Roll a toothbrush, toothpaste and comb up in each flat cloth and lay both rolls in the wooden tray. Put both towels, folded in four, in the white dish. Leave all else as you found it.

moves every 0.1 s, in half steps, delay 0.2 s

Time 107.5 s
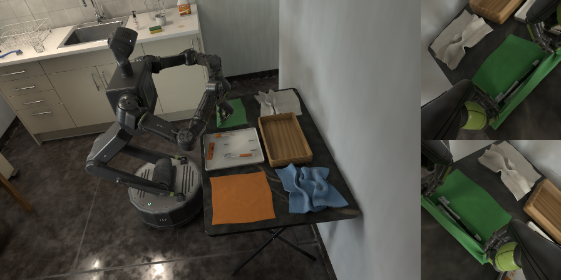C541 R479745569458591500589541521000t516545622i523551624m506548623r490543556l478541551e442716500 L478744616458591500411459520000t516460625i524451625m506451626r490457556l478458551e436708684

R525502499500500511500 L524502501500500511500
R524502498500500511500 L524502501500500511500
R523502497499500510500 L523502502502500510500
R520502499500500508500 L520502502500500508500
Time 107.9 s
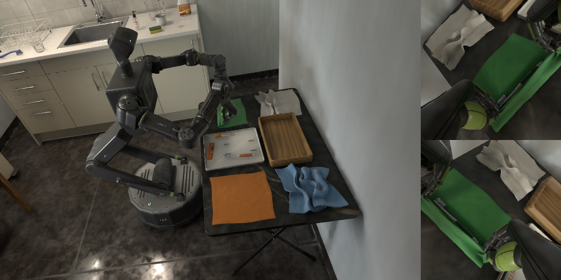C541 R484745569451587500585548521000t516546622i523551624m506548623r490543556l478541551e444715503 L483745616451587499415452520000t516460625i524450625m506451626r490457556l478458551e439708680

R520504499500500508500 L518504501499500507500
R518504498500500506500 L518504501500500506500
R516504498499500504500 L516504501500500506500
R516506498500500506500 L516504501500500506500
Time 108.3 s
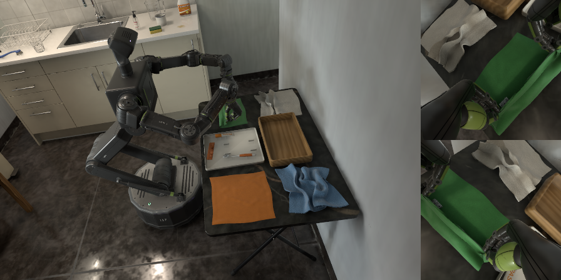C541 R488747569445584500582554521000t516546622i523552624m506548623r490543556l478541551e446714507 L487746616445584499418447520000t516460625i524450625m506451626r490457556l478458551e441707676

R516506498500500506500 L516506501500500506500t501479492
R514506500500500506500 L514506500500500506500
hold
R500498500
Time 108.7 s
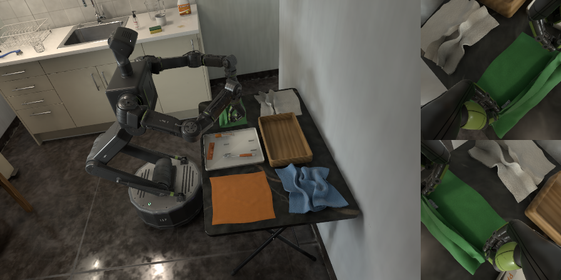C541 R492748568441581500579558521000t516546622i524552625m506548623r490543556l478541551e447713511 L491747617441581499421443520000t516460625i524451625m506451626r490457556l478458551e443707672

hold
L500498500
Rt500505498i499495498m500497499r500501499l500501499
Rt500496501i500499500m500502501r500501498l500501498
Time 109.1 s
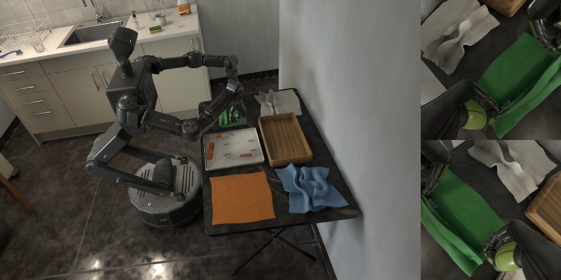C541 R492748568441581500579558521000t516546622i524552625m506548623r490543556l478541551e447712511 L491747617441581499421443520000t516460625i524451625m506451626r490457556l478458551e443707672

Rt500495501i500500501r500499500l501500500
Rm499502501r500498503l501499502
Ri500499500r500498504l501498504
L497498500
